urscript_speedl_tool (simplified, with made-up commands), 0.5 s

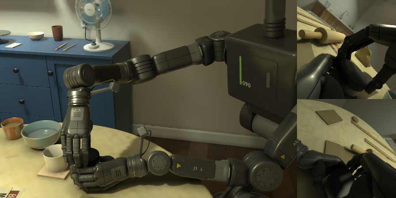R -179 494 727, 1 100 -1, 4 -1 -100, 69, tips 15 0 125, 21 85 125, 4 84 125, -13 77 122, -28 90 109. L -195 536 738, -86 18 47, 49 9 87, 53, tips 15 -9 123, 21 -78 125, 4 -78 125, -12 -79 121, -27 -80 109. Camera 586, 0 41 91, 100 0 0

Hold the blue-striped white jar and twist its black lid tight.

right: speedl(in_tool([0.000, 0.001, 0.000, 0.01, -0.01, 0.18]), a=5)
right: rq_move(119)
right: set_thumb([0.005, 0.061, -0.016])
right: set_index([-0.001, -0.036, -0.009])
right: set_middle([0.001, -0.021, -0.004])
right: set_ring([0.002, -0.013, -0.002])
right: set_little([0.000, -0.007, 0.002])
left: speedl(in_tool([0.000, -0.001, 0.000, 0.00, 0.00, 0.00]), a=5)
left: rq_move(153)
left: set_thumb([0.000, 0.000, 0.000])
left: set_index([0.000, 0.000, 0.000])
left: set_middle([0.000, 0.000, 0.000])
left: set_ring([0.000, 0.000, 0.000])
left: set_little([0.000, 0.000, 0.000])
